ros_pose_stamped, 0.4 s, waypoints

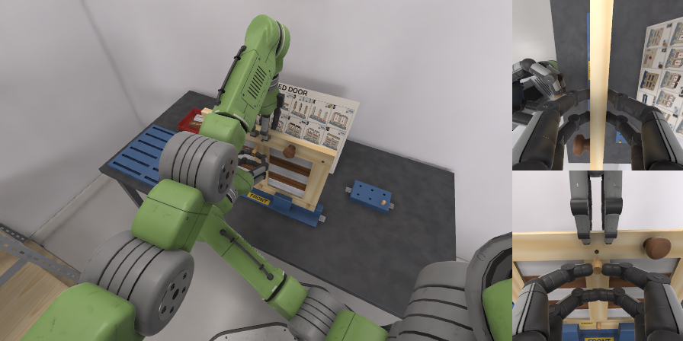R 569 -78 1007, 81 -57 -14, -58 -82 1, 8, tips 19 -12 130, 18 12 131, -18 5 130, -18 -4 130. L 617 -113 1055, 0 -1 -100, 82 -57 0, 15, tips 18 16 146, 18 -15 146, -18 -15 146, -18 16 146. Base. Head -9 52. Camera 109 -12 1529, 61 -9 -79, -15 -99 0
right_pose: {position: {x: 0.5688, y: -0.0780, z: 1.0069}, orientation: {x: 0.722, y: -0.227, z: 0.623, w: 0.200}}
right_gripper: {position: 0.0078}
right_thumb: {thumb_x: 0.0190, thumb_y: -0.0118, thumb_z: 0.1302}
right_index: {index_x: 0.0184, index_y: 0.0120, index_z: 0.1308}
right_middle: {middle_x: -0.0184, middle_y: 0.0052, middle_z: 0.1298}
right_ring: {ring_x: -0.0184, ring_y: -0.0043, ring_z: 0.1296}
left_pose: {position: {x: 0.6172, y: -0.1129, z: 1.0550}, orientation: {x: 0.887, y: 0.462, z: -0.001, w: 0.003}}
left_gripper: {position: 0.0149}
left_thumb: {thumb_x: 0.0184, thumb_y: 0.0162, thumb_z: 0.1455}
left_index: {index_x: 0.0184, index_y: -0.0146, index_z: 0.1456}
left_middle: {middle_x: -0.0184, middle_y: -0.0146, middle_z: 0.1458}
left_ring: {ring_x: -0.0184, ring_y: 0.0163, ring_z: 0.1461}
base: {forward: 0.0000, left: 0.0000, turn_left: 0.000}
head: {pan: -0.150, tilt: 0.900}

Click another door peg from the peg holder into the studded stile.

right_pose: {position: {x: 0.5858, y: -0.0901, z: 1.0066}, orientation: {x: 0.723, y: -0.225, z: 0.623, w: 0.197}}
right_gripper: {position: 0.0000}
right_thumb: {thumb_x: 0.0185, thumb_y: 0.0063, thumb_z: 0.1171}
right_index: {index_x: 0.0194, index_y: -0.0180, index_z: 0.1058}
right_middle: {middle_x: -0.0184, middle_y: -0.0222, middle_z: 0.1063}
right_ring: {ring_x: -0.0184, ring_y: 0.0225, ring_z: 0.1066}
left_pose: {position: {x: 0.6169, y: -0.1129, z: 1.0551}, orientation: {x: 0.887, y: 0.463, z: -0.001, w: 0.002}}
left_gripper: {position: 0.0006}
left_thumb: {thumb_x: 0.0184, thumb_y: -0.0157, thumb_z: 0.1275}
left_index: {index_x: 0.0184, index_y: 0.0275, index_z: 0.1165}
left_middle: {middle_x: -0.0184, middle_y: 0.0276, middle_z: 0.1178}
left_ring: {ring_x: -0.0184, ring_y: -0.0286, ring_z: 0.1152}
